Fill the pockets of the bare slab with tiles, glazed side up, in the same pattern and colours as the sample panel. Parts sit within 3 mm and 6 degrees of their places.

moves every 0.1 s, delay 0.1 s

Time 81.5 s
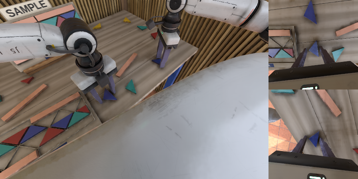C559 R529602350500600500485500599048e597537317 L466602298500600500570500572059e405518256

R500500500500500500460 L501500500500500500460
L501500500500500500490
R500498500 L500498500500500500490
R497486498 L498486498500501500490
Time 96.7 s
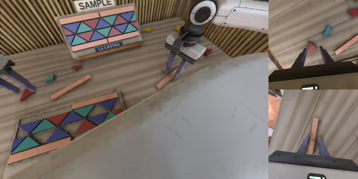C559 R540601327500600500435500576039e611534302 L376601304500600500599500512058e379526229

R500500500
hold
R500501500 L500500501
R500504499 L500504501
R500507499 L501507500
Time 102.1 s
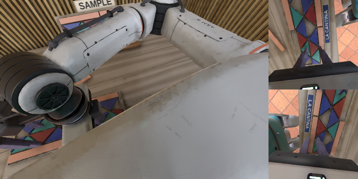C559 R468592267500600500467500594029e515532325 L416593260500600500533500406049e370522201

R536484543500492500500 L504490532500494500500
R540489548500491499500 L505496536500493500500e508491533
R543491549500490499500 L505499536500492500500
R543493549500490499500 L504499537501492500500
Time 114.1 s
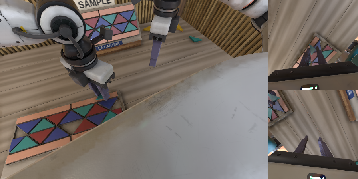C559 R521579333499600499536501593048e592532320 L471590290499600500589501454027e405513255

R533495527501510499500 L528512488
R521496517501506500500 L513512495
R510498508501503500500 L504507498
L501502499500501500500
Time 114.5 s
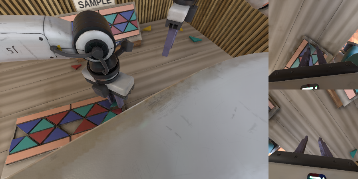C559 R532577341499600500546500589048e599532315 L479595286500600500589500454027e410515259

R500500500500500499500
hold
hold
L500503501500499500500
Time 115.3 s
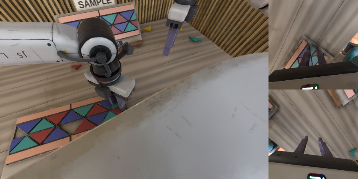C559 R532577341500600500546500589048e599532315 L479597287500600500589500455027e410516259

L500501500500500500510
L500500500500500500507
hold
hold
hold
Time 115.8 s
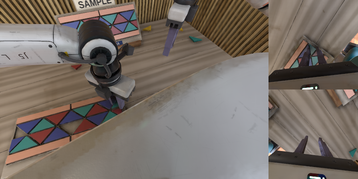C559 R532577341500600500546500589048e599532315 L479597287500600500589500455034e410517259

hold
R501501502 L500499500
R508502508 L497491502500501500500
R517503516500500500510 L493483506500503500504
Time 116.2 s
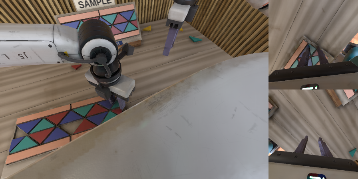C559 R533577343500600500546500589048e599532315 L479596287500600500589500454034e410516259

R529506528 L482481517500508500500
R538508538 L470484528500513500500
R542509542 L460491536500517500500
R543509542 L455497540500519500500
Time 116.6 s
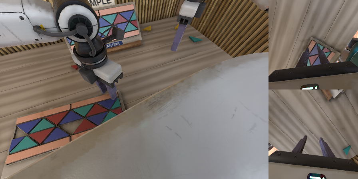C559 R548580358500600499546501589058e603533311 L466589298500600500579500439038e405516256

R543508542 L453499542500520500500
R543508542 L452500543500521500500
R542509542 L453500543500521501500
R542509542e489498510 L453500542501521501500e504504502
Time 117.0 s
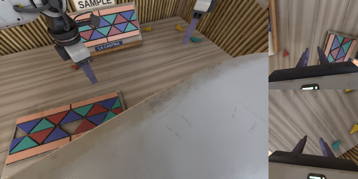C559 R567584376499600499546501589058e602534312 L445589317501600499557499418038e403520255

R542510542e485497513 L454502541501520501500e512505509
R540511541502501499500 L456504541501520501500e518510512
R535516536 L463509536501518501500
R529520531 L468514531501514501500
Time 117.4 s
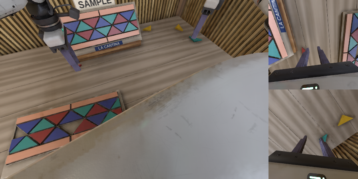C559 R584590393499600499546501589058e593533319 L426591333501600499531499405038e410524260

R522522523 L476518523501511501500
R513523514 L487521514501507501500
R506518507 L494518507
L498509503501501501500
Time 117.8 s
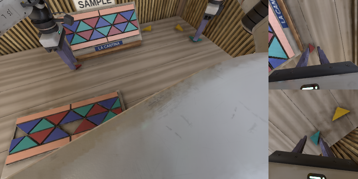C559 R591599399500600500546500589058e584535325 L419599340500600499520499402038e419530265

hold
hold
hold
hold
R501504500 L501504501500499500500
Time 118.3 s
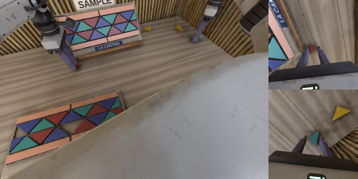C559 R591599400500600500546500589058e585535324 L419599340500600500520500402038e419530265

R502508500 L502507502
R501507501 L502506501
R500503501500500500460 L500503500500500500462
R499501500500500500460
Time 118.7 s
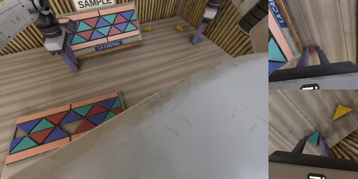C559 R592602400500600500546500589058e584536325 L420601341500600500521500402038e420532266

R500500500500500500460
R500500500
R500500500500500500460
hold
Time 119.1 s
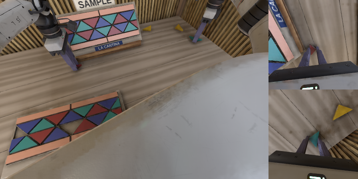C559 R592602400500600500547500589040e584536325 L419602341500600500521500402027e420532266

R499498500 L500498500
R497486498500499500500 L500486499
R494474494 L499475497500501500500
R485473485500498501500 L497474491500502500500
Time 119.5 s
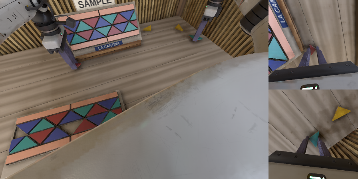C559 R590596399500600500546499589040e587534323 L419596340500600500520500402027e419529265

R475479478500496501500 L496479486500503500500
R467485471499495500500 L495485482500504499500
R459491463499494500500 L493491478500505499500
R453497457499493501500 L492496475499506500500
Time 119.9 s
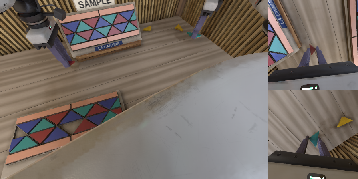C559 R576589386501600501539498592040e599534315 L417589332500600501514501401027e405524258

R450499455498493501500e516498487 L492498473499506500500
R449500455498492501500e508497492 L492500473499506499500
R449500455498492501500e504499497 L491501473499507499500
R449501454498493501500 L491500473499507500500
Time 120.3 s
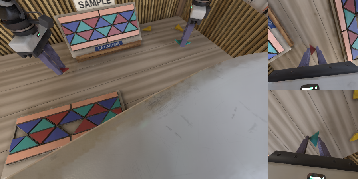C559 R557589369501600501529498596040e603534311 L414589322500600500506500400027e396523251

R448501454499493501500 L492500473500506500500
R448501455499492501500 L492500473500506500500
R448500455498492501500 L491500473499507500500
R448500455498492501500 L491500473499507499500
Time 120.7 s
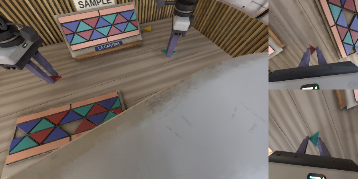C559 R532589347500600501517499598040e599535315 L409589309499600501494501400027e384522238

R449501455499492500500e473501521 L492500473499506499500
R449501455499492500500e466500523 L492500473499506500500
R449500455499493501500e457500524 L492500473499506500500
R449500455499493501500 L491500473499506500500e488499475
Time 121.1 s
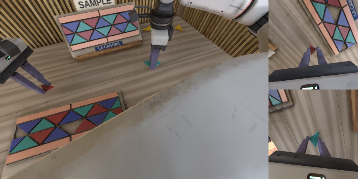C559 R510588327500600501506499600040e584534325 L406588297500600500485500401027e378522227

R449499455499492501500 L491500473499507500500
R449499455500492501500 L492499473500507500500
R450501455500492500500 L492501473499506500500
R449500456499492500500 L491500473499506500500
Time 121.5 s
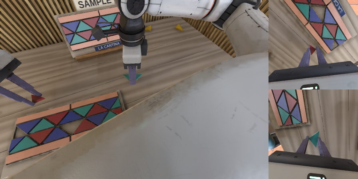C559 R491589310500600501495499600040e564535331 L403589286500600501476501403027e374522218

R449500456499493501500 L491500473499506499500
R450500456499493501500 L492500473500506499500
R450500456500492501500 L492500473500507500500
R450500456500492501500 L491500473500507500500
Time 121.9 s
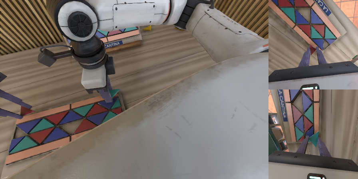C559 R469589290501600500484500599040e534534331 L399589274500600500467501406027e371523206

R449501456500493501500 L491501473499506500500
R451503457500493501500 L492503474499506500500
R456507462499493502500 L493507477499506500500
R465510471499495502500 L495510482500504500500
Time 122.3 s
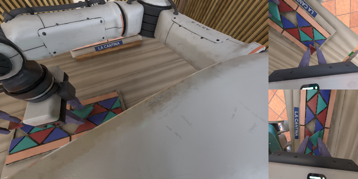C559 R447590271501600501473500596040e506534320 L395590263500600500457500410027e369525194

R479512483 L497512490500502500500
R491511493500499501500 L499510495
R497506499 L500506499
hold
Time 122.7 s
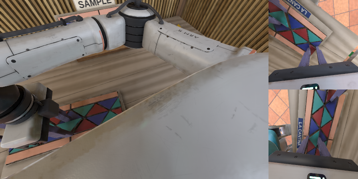C559 R439595264500600500469500595040e496536312 L394594259500600500455500411027e369528187

hold
hold
R499504501 L498503500
R499507501 L497506500500501500500
R499506501 L498507500
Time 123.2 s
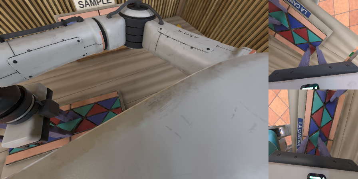C559 R439596264500600500469500595040e496537312 L393595259500600500455500411027e369528187

R500504500 L500505501
R500503500
R500502500500499500510 L500501500500500500510
R500500500500499500508 L500500500500500500507
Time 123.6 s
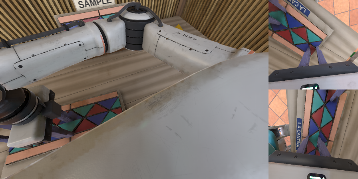C559 R439597264500600500469500595040e496537312 L393597259500600500454500411027e369529188

R500500500500500500500 L500500500
hold
hold
hold
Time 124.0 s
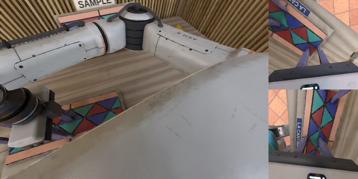C559 R439597264500600500469500595050e496537312 L393597259500600500454500411034e369529188

R501498500 L500498500
R502490502e503492503 L500491499
R506482507e507487507 L499482499500499500516
R515479518 L497479498
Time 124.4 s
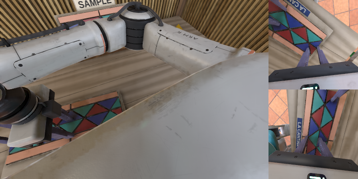C559 R440595265500600500469500595048e498535313 L393595259500600500454500411034e369528187

R525480528 L494480496500499500500
R532485537 L493484495500498500500
R537490542 L493489494500497500500
R539492544e551488525 L492493493499497500500
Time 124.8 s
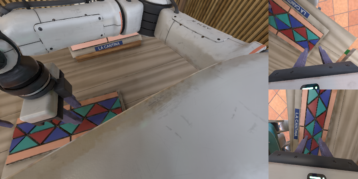C559 R449588276499600500469500595048e508533321 L391587257500600501456501410050e370526185

R539493544e554483521 L491494494
R538493544 L491493494500498500500e502495493
R538494544 L492493494500497500500e501496491
R539494544 L492493494500497500500e501499493
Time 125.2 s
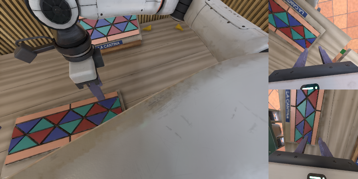C559 R468583298499600500469500595048e538528332 L387583254500600500460500408050e370525181

R539494544 L492495494500498500500
R538494544 L492494494500498500500
R538493544 L492493494500497501500
R538493544 L492493494499497501500
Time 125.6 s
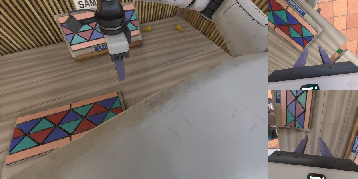C559 R485581318499600500469500595048e560529332 L383581251500600500463501407050e371525178

R538494544 L491494494499498500500
R538494545 L491494494500498500500
R537494542 L492494494500498500500
R529495532 L494495495500498500500
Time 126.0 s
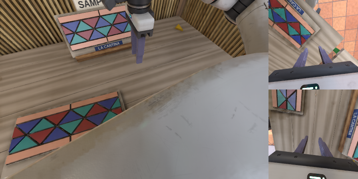C559 R502578337499600500469500595048e576530328 L380578249500600500467500406050e371525175

R518497521 L496497497
R508498510
Re502496499
L500500500
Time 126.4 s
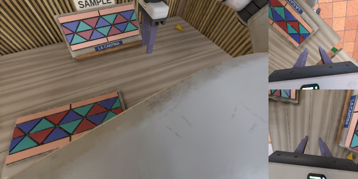C559 R509577345500600500469500595048e579529327 L378577248500600500468500405050e371525174

hold
hold
hold
hold
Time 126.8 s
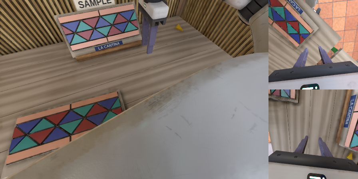C559 R509577345500600500469500595048e579529327 L378577248500600500468500405050e371525174

hold
hold
hold
hold
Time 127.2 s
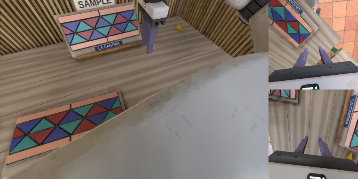C559 R509577345500600500469500595048e579529327 L378577248500600500468500405050e371525174

hold
